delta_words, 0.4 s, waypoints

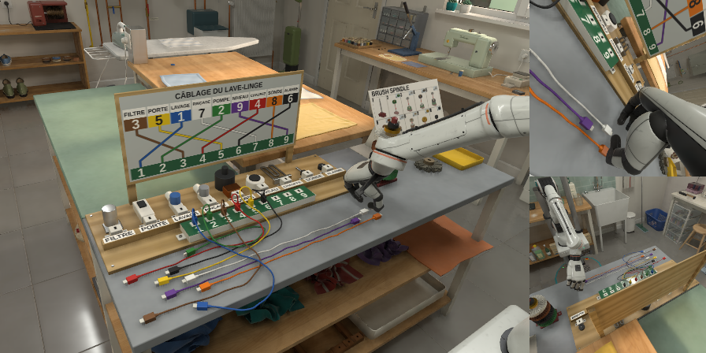R 370 695 1028, 41 90 14, -51 10 85, 12, tips 24 43 155, 24 91 157, 9 61 105, -14 57 94, -30 55 84. Base. Camera 727, 3 51 86, 100 -6 0

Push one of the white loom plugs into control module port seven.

R down 2 tipaway 0 open 1t500500500i499500500m500501500r500499500l500500500 B500500500
